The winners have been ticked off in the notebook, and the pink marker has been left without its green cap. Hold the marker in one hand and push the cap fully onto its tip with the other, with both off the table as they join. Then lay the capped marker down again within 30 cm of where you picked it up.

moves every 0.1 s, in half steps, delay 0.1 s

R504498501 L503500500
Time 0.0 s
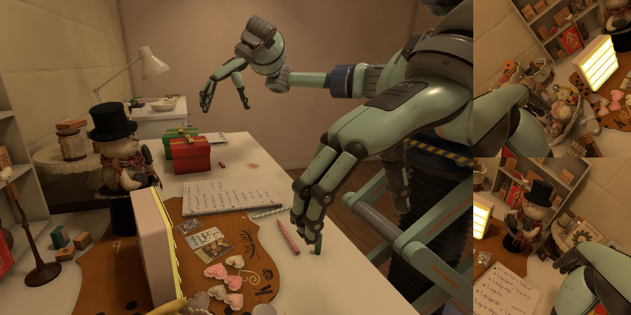C521 R494532431500600501402500480096t515488623i521606624m504606625r487607622e546518507 L532538308499600499598501520096t515512623i521394624m504394625r487393622e611529263

R503498500m500498500
Ri498500500m500481499r500489501
Ri496500500m500456485r500458494 L503498502
Ri495500500m502444462r502436467
Ri496500500m502457456r503447447
Rm502480467r502475456
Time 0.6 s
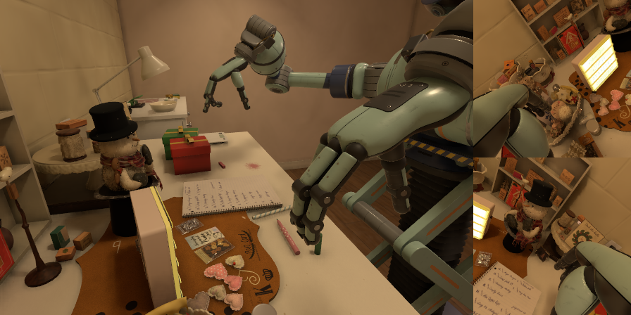C521 R494532431500600501402500480077t515488623i517605624m505554601r488552605e546518507 L532538309499600499598501520096t515512623i521394624m504394625r487393622e611529263

Rr501495477
Rm500498493r500499493
Rm500500495r500500495
Rr500501496 Lm500502500
Li498500500m500519499r500511501
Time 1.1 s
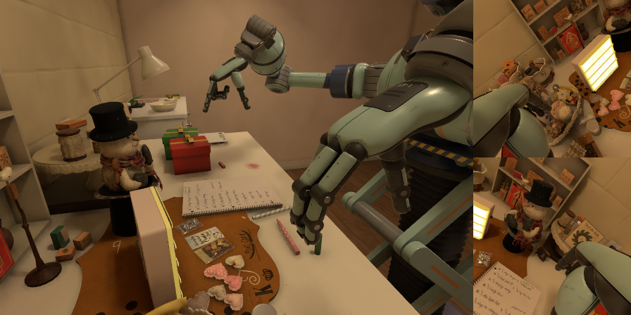C521 R494532431500600501402500480071t515488623i515605624m506543576r490539568e546518507 L532538309499600499598501520096t515512623i521394624m504394625r487393622e611529263

L503498500i496500500m500544485r500542494
Li495500500m501556462r502564467
Lm502543456r503553448
Li498500500m502520467r503526454
Lm501505486r501504475
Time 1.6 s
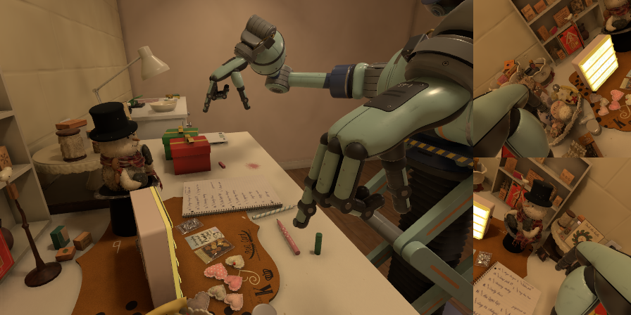C521 R494532431500600501402500480072t515488623i515605624m506543574r490540566e545518507 L532538308499600499598501520072t515512623i516396624m505454586r490460582e611529263

Lm501501493r500500492
Ri500497501 Li499500500m500500495r500499496
R510504492504496505500t500504501i500491502 L504502505t500497501i500504501
R519514477509488511500t500507501i500488501 L503508510t500493501i500507501
R531526459515480518500t500510501i500488500 L504516515t500490501i500510501
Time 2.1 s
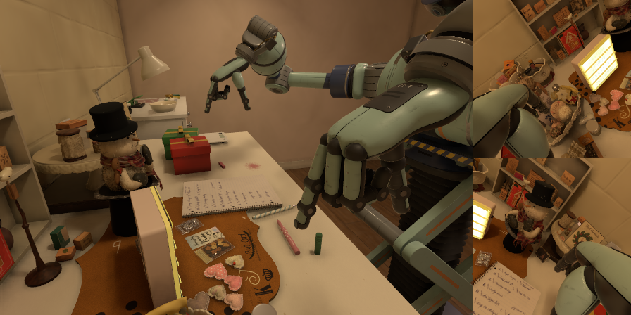C521 R495532431499600502402499479069t515488623i515602625m506543574r490540566e545518507 L532539309499600499598501520071t515512623i515396624m506457574r490460567e611529263

R540534443518476520500t500510501i500489494 L506522519t500489500i500510500
R548536436519476521500t500509499i500490489 L507526522t500490499i500510496
R548536436519476521500t500510495i500490485 L505526521t500491495i500510491
R549534437518476523500t500511487i501491487 L504524522t500489488i500510486
R549534437518474523500t500512484i501491493 L506524523t500489484i500510486
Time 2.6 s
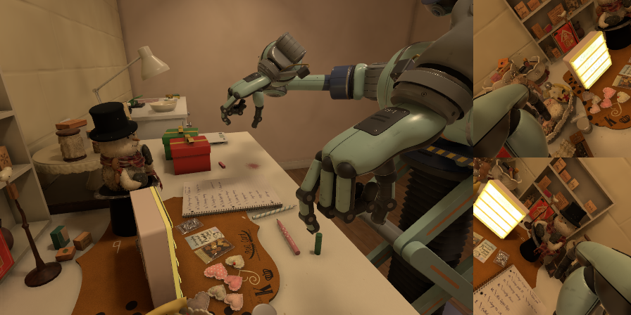C521 R505542416477596516411486457041t515506622i516580612m506543574r490540566e541521499 L533545314500600499598501520044t516494622i515415619m506457574r490459566e610531264

R550532435519474521500t500509487i501491498e473510442 L506526523t501490487i501510491
R550532435519476521500t501509493i500497500e473510434 L507526522t501491492i502510496
R550532435518476523500t501509497i500496499e476508430 L505524521t501491497i501503499
R550532435518476523500t500503499i500496499 L507524522t500497499i500503500
R552530436519474521500t500507498i502489496m500500498r500500497 L506524523t500497500i500502500
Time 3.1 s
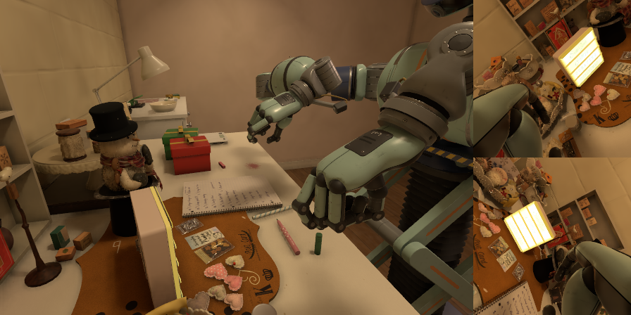C521 R515550401456587524425479437023t516520607i517572608m506543574r490540566e534523483 L534552319500600499598501520023t517480606i517428608m506457574r490459566e608535265

R552534436521474522500t500499500i500499500m500500501r501500500 L506528523i500503500
R549532437520476524500t501502500m500500501r500500501 L504526522t500498500
R549534437519476521500i499505502 L505526521t500501500
R551534438519476521500e494506428 L507524522t500498499i500503499m500500499r500500499
R550534440519474521500e501500425 L506524523t500499500i500501500m500500501r500501500
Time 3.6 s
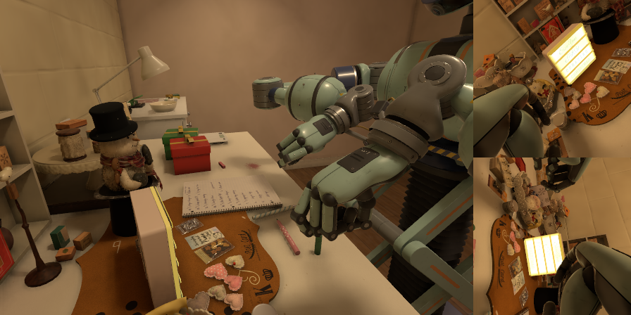C521 R528559383432569526448480417017t517524606i517569607m506543574r490540566e530525461 L534560325499600499598501520019t517477606i517430608m506457574r490459566e606539267

R548536438518474523500 L506524523501498498500i500502500m500500501
R545542439519474521500 L505526521i500499500m500500501
R543540442519476521500 L503520520i500499500
R541546445519476521500 L505520518
R532548454518474523500e511500454 L505514513
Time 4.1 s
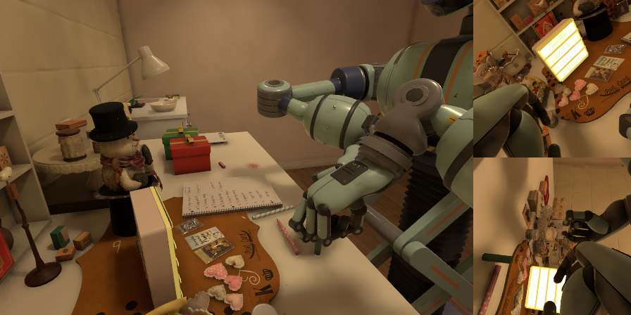C521 R539568367415549519472488405017t517524606i517569608m506543574r490540567e532526439 L535566331500600500598500521017t517476606i517431607m506457575r490460566e603543270

R520546465518474523500e510506472 L505510511
R509540477516478519500e503522500 L504506508
R502534490514482515500e497528518
R498524499510488510500e494524525
hold
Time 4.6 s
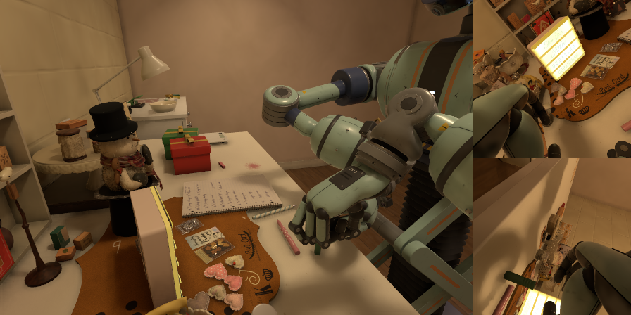C521 R541579359405532507492499400017t517524606i517569608m506543574r490540567e535531430 L535569333500600500598500521017t517476606i517431607m506457575r490460566e602545271

R503500500
hold
hold
hold
hold
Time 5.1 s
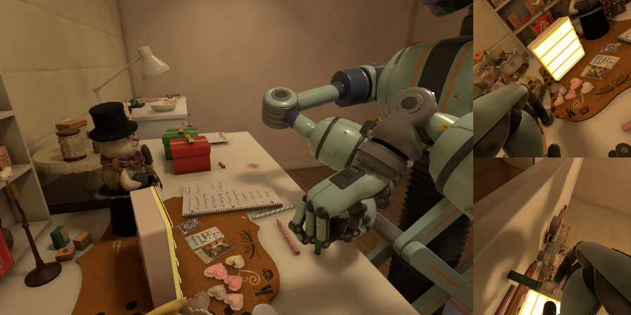C521 R541579359405531506493500400017t517524606i517569608m506543574r490540567e534532431 L535568333500600500598500521017t517476606i517431607m506457575r490460566e602545271

R504496501
L504496501
hold
hold
hold
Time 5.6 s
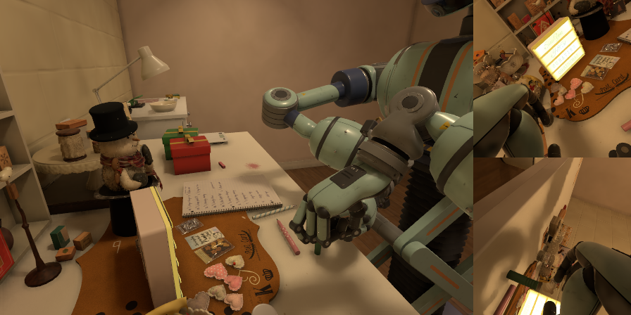C521 R541579359405531506493500400017t517524606i517569608m506543574r490540567e534532431 L535568333500600500598500521017t517476606i517431607m506457575r490460566e602545270

R501512496e497520518
R497526493e500546527
R496532495e503554531
R497530498e503548531
R498526499e504542529
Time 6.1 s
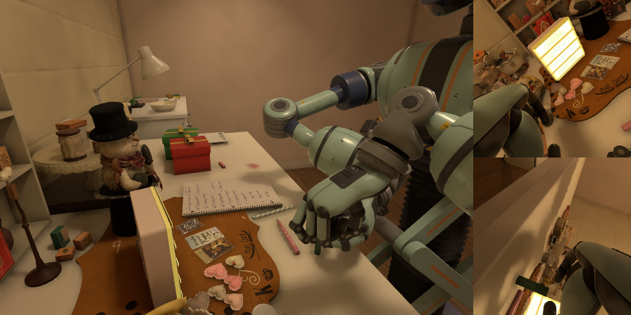C521 R540584358405531506493500400017t517524606i517569608m506543574r490540567e535540433 L535568333500600500598500521017t517476606i517431607m506457575r490460566e602545271

R498520499e502534528
R500510500
hold
hold
Rt500502500i500498500
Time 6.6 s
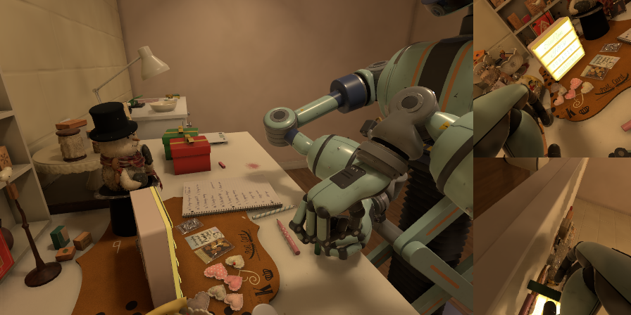C521 R540588358405531506493500400017t517524606i517569608m506543574r490540567e537547437 L535568333500600500598500521017t517476606i517431607m506457575r490460566e602545270

R502498501t500505500i500495500e497504515
Re499510519
Ri501495500
Ri501495500
Rt501501500i501495500
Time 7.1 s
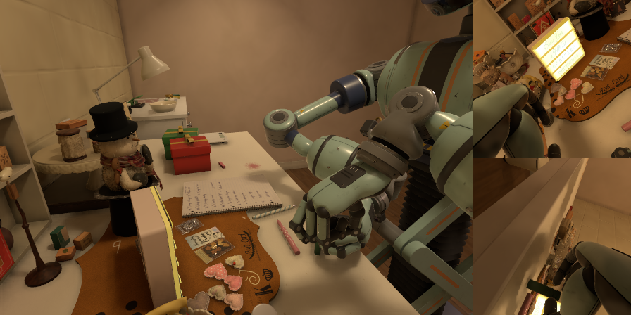C521 R540588358405531506494500400010t517529606i518564608m506543574r490540567e537548438 L535568333500600500598500521017t517476606i517431607m506457575r490460566e602545271

Rt500502500i500495500
Rt500503500i500495500
Rt500504500i500495500
Rt500504500i501495500
Rt500504500i501495500
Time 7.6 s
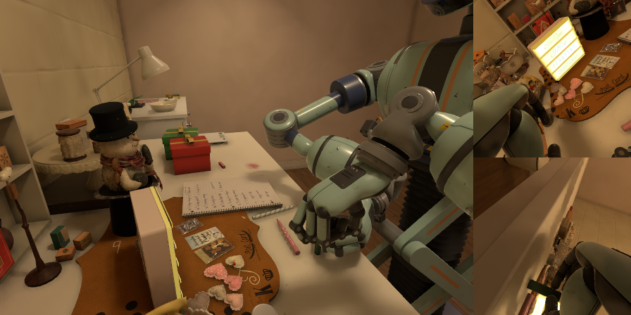C521 R540588358405531506494500400004t517532606i518558608m506543574r490540567e537548438 L535568333500600500598500521017t517476606i517431607m506457575r490460566e602545270

Rt500499499i500499499
Rt501502498i501496497m500500499r500500498
Rm500500497r500500497
Rt501505498i501496498
Ri500495498m500500497r500500497
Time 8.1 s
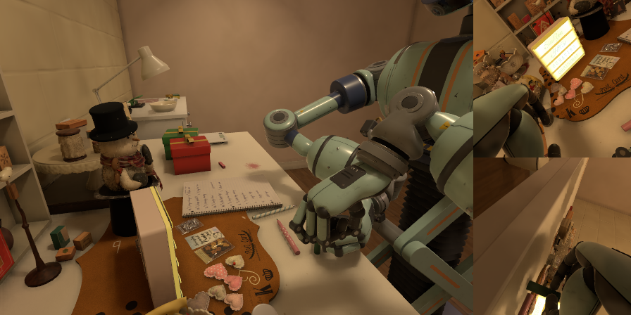C521 R540588358405531506494500400001t518533606i519556608m506543573r490540564e537548438 L535568333500600500598500521017t517476606i517431607m506457575r490460566e602545270

Rm500500497r500500497
Rt500503498m500500497
Ri501495497m500500497r500500497
Rm500500497
Rm500500497r500501497
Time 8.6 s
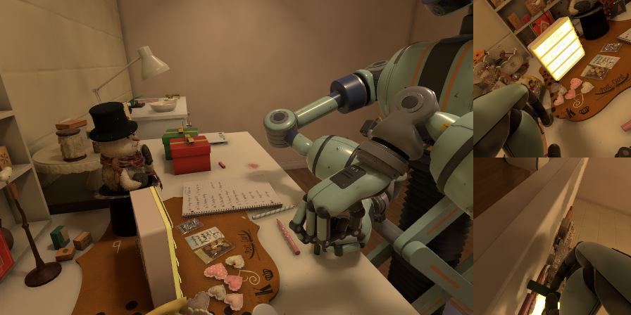C521 R540588358405531506494500400001t518534606i518556608m506543568r490540560e537548438 L535568333500600500598500521017t517476606i517431607m506457575r490460566e602545270

hold
Rm500501498
R502490501r500501499e497502515
R502478501498498499500e497504522
R495458507493496493500
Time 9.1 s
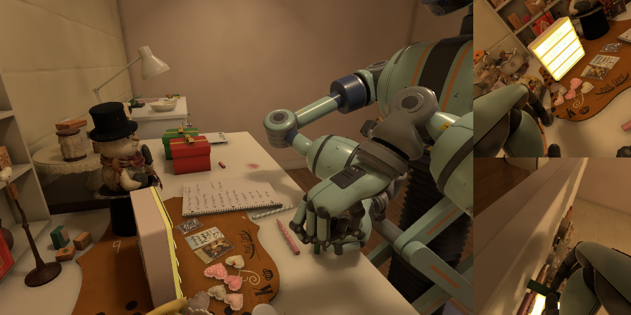C521 R540586358405531506494500400001t518534606i518556608m506544565r490542558e537549438 L535568333500600500598500521017t517476606i517431607m506457575r490460566e602545270

R486442512485492482500
R467438526480490476500
R452446537478490472500 L501500506
R439458545476490471500e490454640 L499508522
R434466549476490471500 L496518541
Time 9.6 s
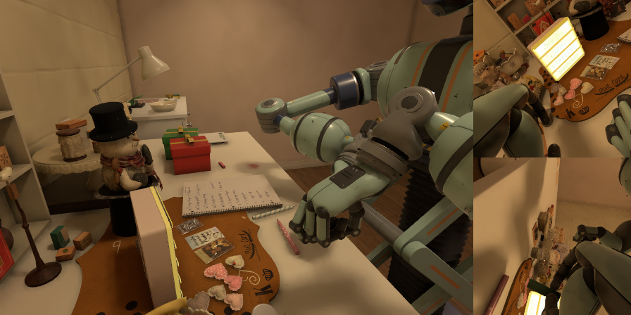C521 R532574364413549493499486401001t518534606i519556608m506544565r490542557e533542456 L535569333500600500598500521017t517476606i517431607m506457575r490460566e602545271

R431474549476488471500t499504498m500500499r500501499 L491524565
R430478551476488471500t499503498 L488528580
R429480553475488473500t499504498i501494497 L488528587e432530565
R430482551475488470500t500503498i501495497 L489528585e439526567
R436484546476488471500 L489530582e447528565
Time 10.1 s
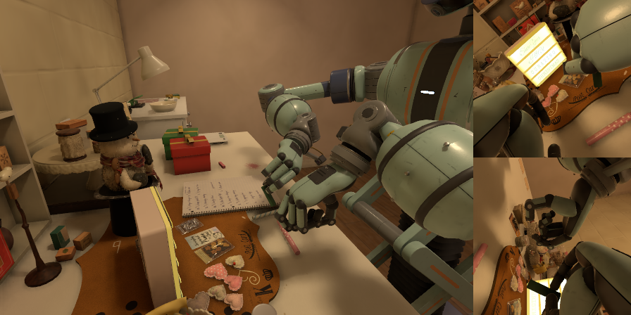C521 R514569376430566473503465406001t518534606i519556608m506544564r490543556e537534490 L532576352501600500598499521017t517476606i517431607m506457575r490460566e588552282

R442482540476490471500t500504498 L490536576
R454484534480490476500t500503498 L494540561
R464484526484492481500 L496542544
R482490515491496489500 L500538524
Rr500500501 L502532511
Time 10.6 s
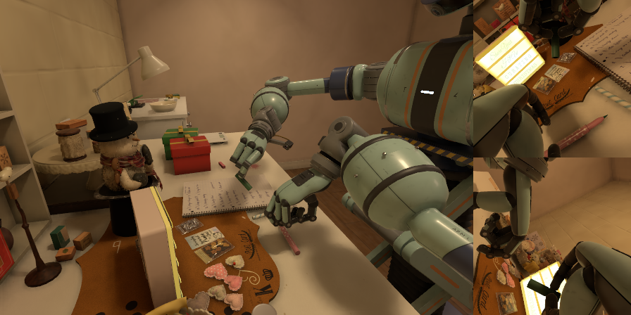C521 R501565384448573456500448414001t518534607i519556608m506544564r490543556e545528505 L529586368501600500598499521017t517476606i517431607m506457575r490460566e579559297

L502518504
hold
hold
hold
L498514499
L497530498
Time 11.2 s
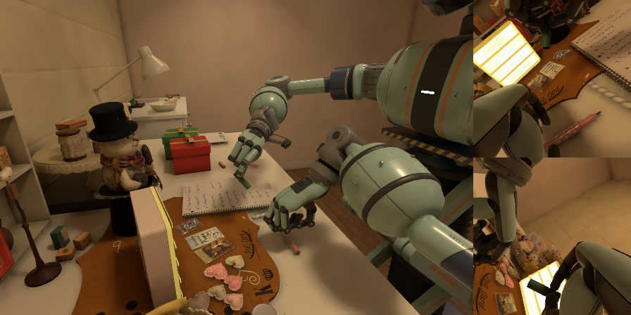C521 R501565385449573456500448415001t518534607i519556608m506544564r490543557e545528506 L529589368501600500598499521017t517476606i517431607m506457575r490460566e580562298

L498534499499498502500
L500528500
L502522501
L500516500
L502512501
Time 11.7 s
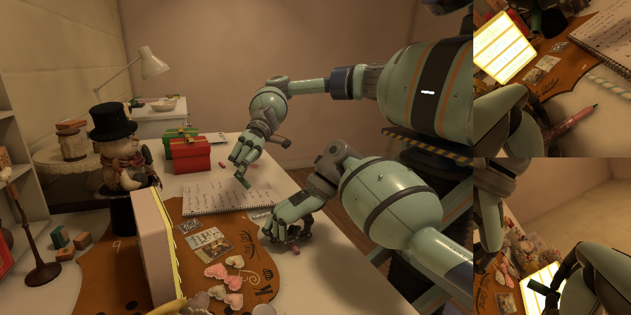C521 R501565384449573456500448415001t518534607i519556608m506544564r490543557e545528506 L528597368500600500598500522017t517476606i517431607m506457575r490460566e582565298

hold
Lt501500501i500499502
R500500500
Rt499504498m500500501 Lt501499501i500500502
Rt499505497i501493496m500501500r500500499 L503506500t501496501i500503502e497496498
L503502500e496494499
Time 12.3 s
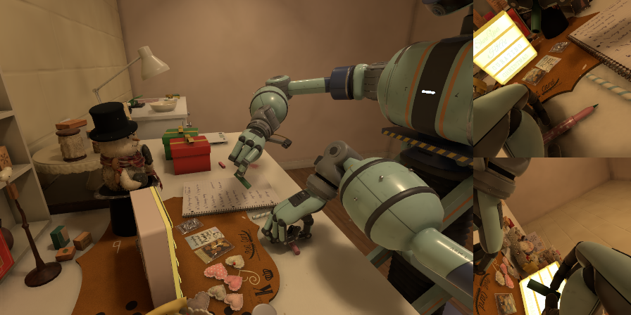C521 R501565384449573456500448415001t518534607i519556608m506544564r490543557e545528506 L528597368499600500597501522016t517475606i517432607m506457575r490460566e582565298

Rm500500499 Lt500496500i500504501e497496500
Rm500500499r500500499 Lt500497500i500504501
L506504502i500505501
Lt500498500
Lt500497500i500505500
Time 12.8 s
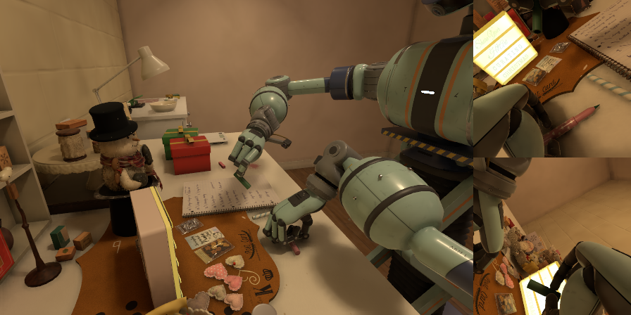C521 R501565384449573456500448415002t518534607i519556608m506545563r490543556e545528506 L527596368499600500597501522009t517471606i518437607m506457575r490460566e582564297

R503500500498498499500 Li500505500
R502498501495496494500 Lt500497500
R500498503489496488500 L506502502t500497500i500504501
R500498503485494482500 L505494503t500497500i500504501
R499500502484492481500 L503484502501498498500t500497500i500502501
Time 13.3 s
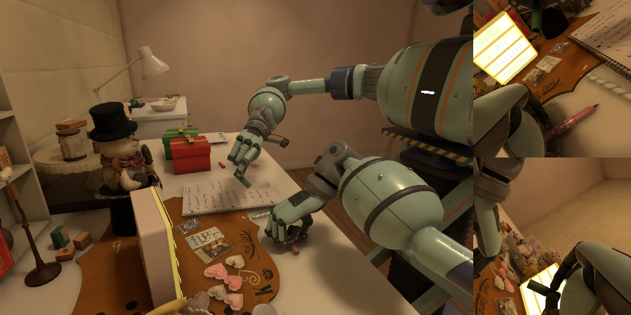C521 R501565384455574450498444417002t518534607i519556608m506545563r490543556e546528506 L527596368499600500597501522002t517467606i518442608m506457575r490460566e582564297

R498498503484492481500 L503472502501488498500t501497498i501504497m500500499r500499499
R499500504483492479500 L504460501500476500500t502492495i502508494m500500497r500500497
R500500503483492479500 L503450502499468502500t502488492i503512491e465484532
R500500503482492480500 L503446502498464499500i502511493m500500497r500500497e452456527
R500500500485494482500 L503448502498466499500t501488494i503513493m500500497r500500497e441408510
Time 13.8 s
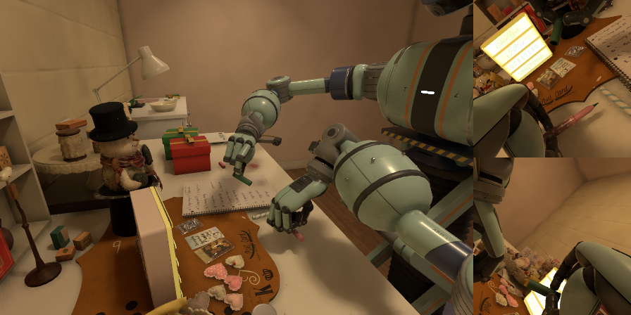C521 R501565385472572437493433426002t518534607i519556608m506545563r490543556e546528507 L528587368500600500592500539000t518464605i519444607m506457572r490460564e577562301

R499500502487494484500 L506452502498468499500m500500497r500500497e441378500
R502498501485494482500 L506450502500468500500m500500497r500500497e449366503
R500500503484492481500 L509448501500464500500m500500497r500500497e458370515
R500500503484492481500 L507446500500460500500e468382524
R500502503485492480500 L506454502498460499500m500500497r500499498e476400527
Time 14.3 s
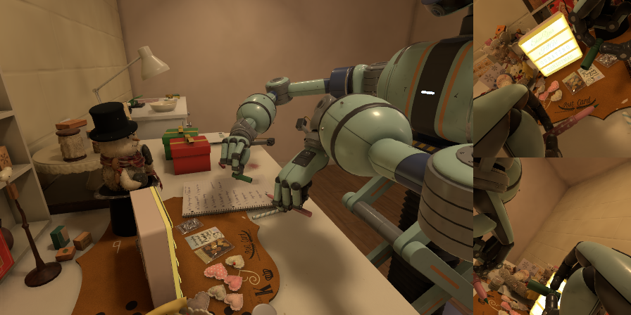C521 R500565385488566426485425435002t518534607i519556608m506545563r490543556e546529506 L529575369499600500575500566000t518464605i519444608m506457567r490460559e563533304

R502500501485494480500e488506482 L504462501498464499500e483420527
R502502501487494484500e487518476 L506472502500470500500i503513491m500500497r500499498e491444523
R500498500490496490500 L503478502500478500500e495462514
Le498484506
R503498500498500499500 Lm500499499r499498499
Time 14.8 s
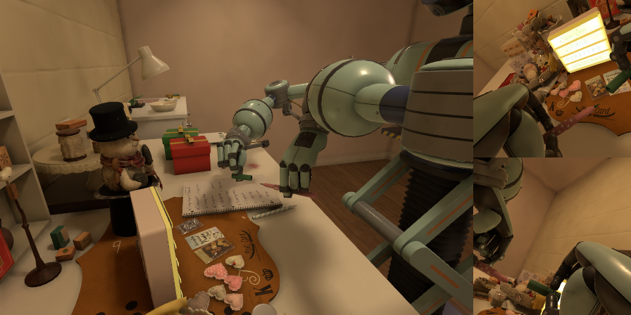C521 R500565385501558419478421443002t518534607i519556608m506545563r490543556e545532504 L530567369500600500555500583000t518464605i519444608m506457564r490459557e559513311

hold
hold
R511508495500498497500
R519516491498496496500
R520516489498494496500
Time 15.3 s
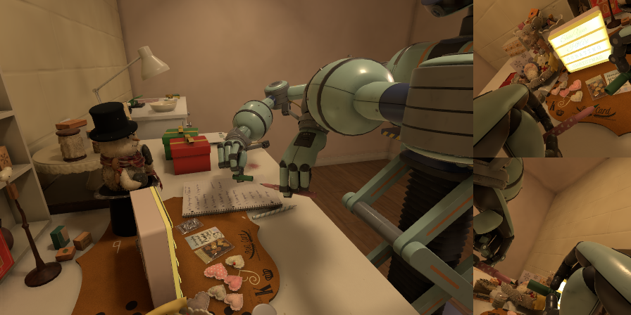C521 R502566384503558419477421443002t518534607i519556608m506545563r490543556e545533504 L530567369500600500555500583000t518464605i519444608m506456563r489457556e559512311

R517508490498496496500
R512504494
hold
hold
R503498500 Lt501489495m500499500
R504498498
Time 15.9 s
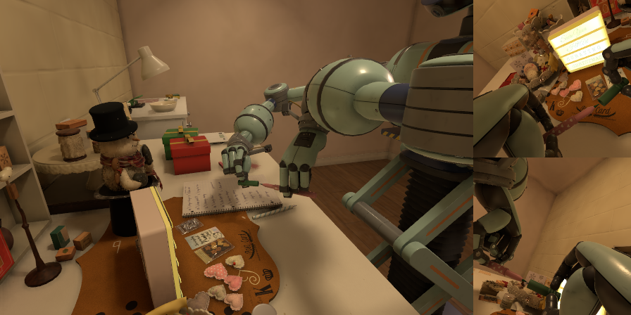C521 R504568382506557418476421443002t518534607i519556608m506545563r490543556e544535503 L530567369500600500555500583000t518464605i519444608m506456563r489457556e559512311

R511496495500500503500
R519496491502500504500
R518496488
R515496489
R511498491
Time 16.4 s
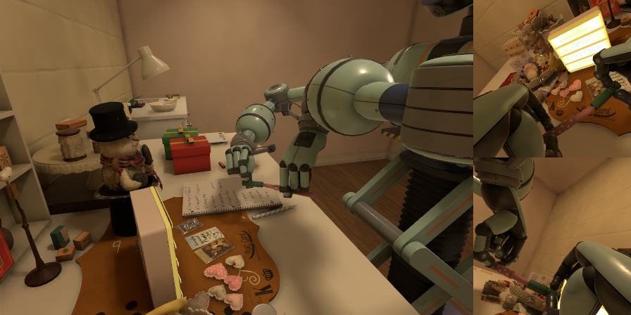C521 R506568381505558419478421443002t518534607i519556608m506545563r490543556e544535503 L530567369500600500555500583000t518464605i519444608m506455563r489457556e559512311

R509498494
R508498496
hold
R506500502
R507500505
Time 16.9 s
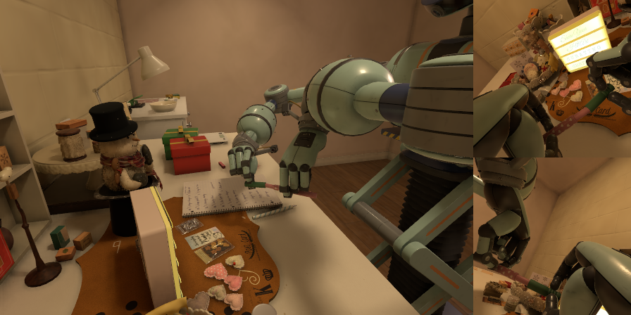C521 R508567379505558419478421443002t518534607i518556608m506545563r490543556e544536502 L530567369500600500555500583000t518464605i519444608m506455563r489457556e559512311

R507498505
R505498503
R506498502 Lt500489496i503514490
R506500502500504500500
R508498503500514500500
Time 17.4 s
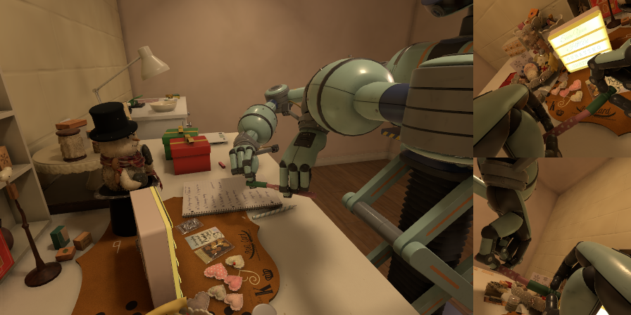C521 R509567380505558419478421443002t518534607i519556608m506545563r490543556e545536503 L530567369500600500555500583000t517464606i519444608m506455563r489457556e559512311

R510498502500522500500
R513498502500526500500
R514498500500526500500t500506496
R512500501500518500500t500508495i502491495
Rt500506496i502493496
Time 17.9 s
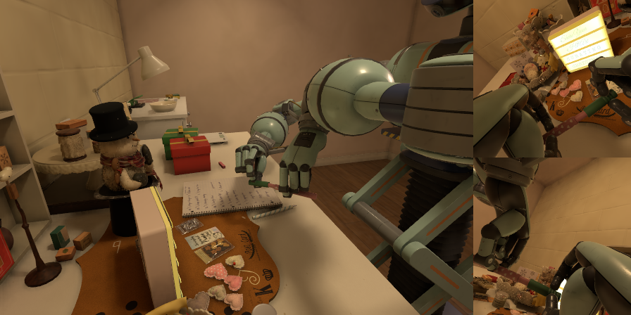C521 R510568381489559420467422447002t517534606i518556608m506545563r490543556e553551507 L530567369500600500555500583000t517464606i519444608m506455563r489457556e559512311

hold
hold
Ri500493496
hold
hold
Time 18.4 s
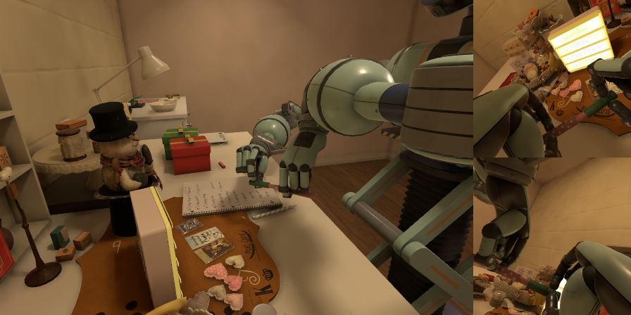C521 R510568381488558420466422448001t518534606i519556608m506545563r490543556e555555507 L530567369500600500555500583000t517464606i519444608m506455563r489457556e559512311

R506498499
hold
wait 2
R506498499t500507496i502491495 L502498501t502485492i503517486
R507498497t500508496 L500498503i504518486e499490504
R511498495 L497498505t503483491i504519485e499482504
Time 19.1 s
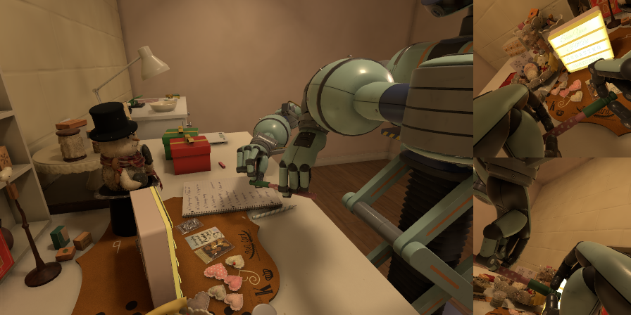C521 R510567381488558420466422448001t518534606i519556608m506545563r490543556e555555508 L530567369500600500555500583000t517464606i519444608m506455563r489457556e559512311

R511498495 L495498507e499482504
R511500495 L497500505e500484503
R511498495 L497498505e499490504
R512498496 L496498502e500488503
R513496495t501509495i502490494 L497498505e500486507
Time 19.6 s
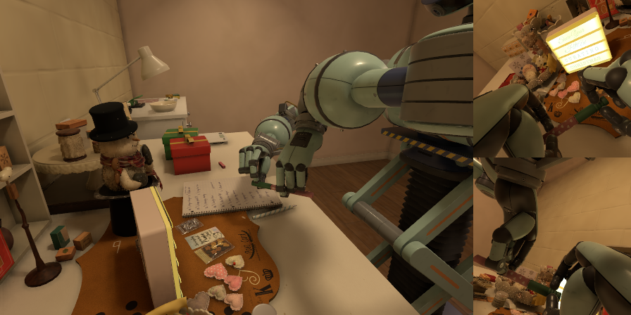C521 R512568380488559420466422448001t517534606i519556609m506545563r490543556e556557507 L528567370500600499556500583000t518464606i519444608m506455563r489457556e559507313

R515498493t502511494i502488492 L495498507e500484507
R515498493t503512493i502486491 L494496508e499488509
R516498491t504514492i501484490 L493496507e499488509
Rt505516490i503483488 Le499492509
Rt505518489i504482487
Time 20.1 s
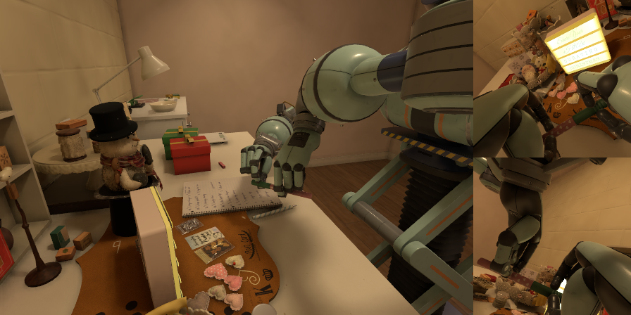C521 R513567379487559420466422448001t515534606i518556608m506545563r490543556e557558507 L527567370500600499555500583000t516464606i519444608m506455563r489457556e560502314

hold
hold
R511498495 L500496503e499496504
R507498497 L503496500e502488504
R503498500 L506496499e503486502
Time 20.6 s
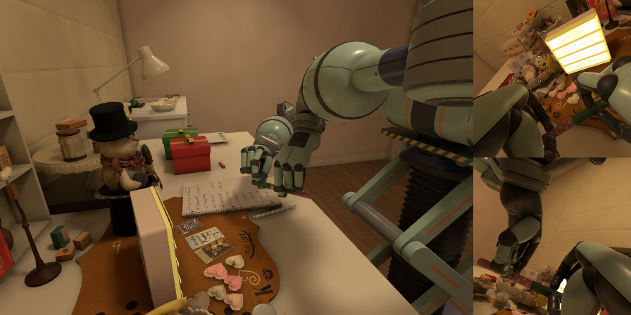C521 R513567379487558420466422448001t515535606i519556608m506545563r490543556e557558507 L527567370500600500555500583000t515464606i519444608m506455563r489457556e560500315

R499500502 L508498499e502488504
Rt505516490i503483489 L508498499e502488504
R498498503t504512493i502488492m500500499r500501499 Le502490501
hold
R500498503t502514492i502486491
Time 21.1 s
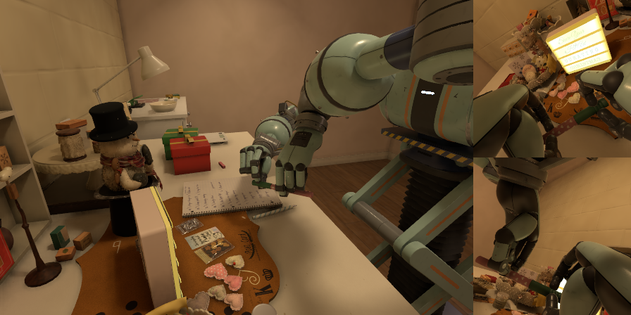C521 R512567379488558420466421448001t518534606i520555609m506545562r490543555e556557507 L528567370500600500556500583000t517464606i519444608m506455563r489457556e561494316

Rt502516490i502485489
Rt502517489i502483487r500499501
Rt502514493i502486491 Lt503484493i504518485
R503498502t501505497i501495497r500500501 Lt503486494i504517486
R504498501t500499500i501500500r500501499 Lt503487495i504516487
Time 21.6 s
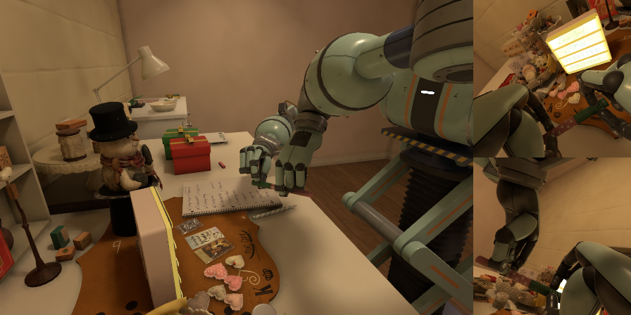C521 R512567379488558420466421448001t518534606i519555608m506545562r490543556e556557507 L528567370500600500556500583000t517464606i519444608m506455563r489457556e561494316

Ri500501500r500501499 Lt502488496i503516488
R502498501t500498500i500501500 Li503515488
R495496511i500501500 Lt502489496
R487492522t500496500i499506499m500499505r500498504 Li503514489
R468486546t500493500i499509499m500499506r500499505
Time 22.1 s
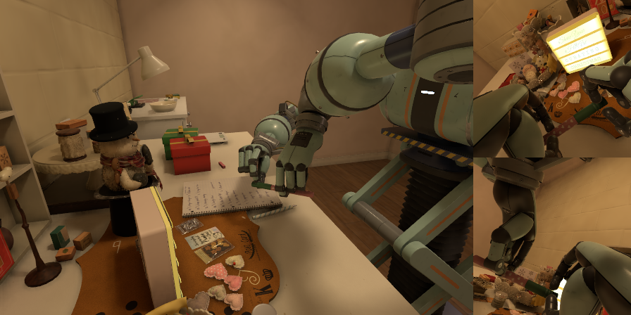C521 R511567381488558420466421448004t518532606i519557609m506545562r490544555e556556507 L528567370500600500556500583000t518465607i519445608m506455563r489457556e561494316

R455482568t499491500i498511499m500501507r500496507 L504500501
R454482575t499491500i498510500m500500506r500498507e483402525 L504514498500510500500
R467488565t499495500m500500505r500498506e489422516 L502530497500522500500
R482492536t500499500m500499504e490460503 L502542494502530501500
R496498512m500499503e489486492 L502548494502534501500
